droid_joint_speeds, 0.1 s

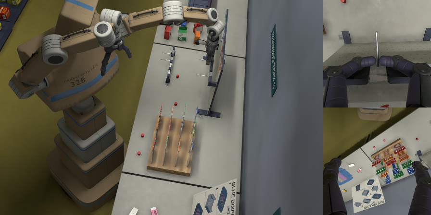R joints 156 -18 -124 50 62 108 -152, 253 49 538, 9 0 -100, 0 100 0, 126, tips 0 -74 146, 0 74 147. L joints 131 17 123 79 49 46 114, 367 578 262, -1 1 -100, -59 80 1, 4, tips 0 11 130, 0 -9 131. Torso joints 577. Base. Camera 1072 -618 1729, -37 45 -82, 70 71 7

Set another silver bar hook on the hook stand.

[0.00, 0.00, 0.00, 0.00, 0.00, 0.00, 0.00, 0.00, 0.000, 0.000, 0.000, 0.000, 0.000, 0.000, 0.00, 0.00, 0.00, 0.00, 0.00, 0.00, 0.00, 0.87, 0.000, 0.000, 0.000, 0.000, 0.000, 0.000, 0.000, 0.000, 0.000, 0.00]
